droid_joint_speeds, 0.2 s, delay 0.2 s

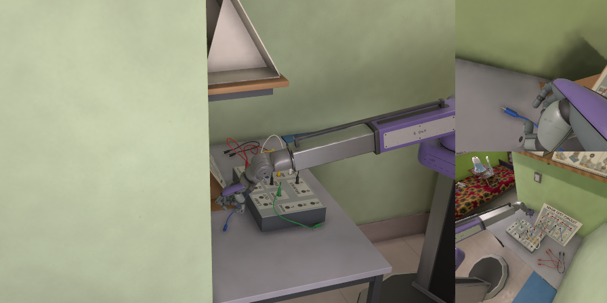R joints 27 79 265 -20 -49 39, 774 -413 866, 0 4 -100, 55 -84 -4, 10, tips 17 28 104, 17 69 105, 6 36 86, -9 32 78, -18 32 71. Torso joints 714. Base. Camera 1702 817 1928, -53 -71 -47, -80 60 0

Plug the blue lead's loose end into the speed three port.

[0.01, -0.01, 0.005, 0.03, 0.02, -0.01, 0.89, 0.000, 0.000, 0.000, 0.000, 0.000, 0.000, 0.000, 0.000, 0.000, 0.000, 0.000, 0.000, 0.000, 0.000, 0.000, 0.000, 0.000, 0.000, 0.00]
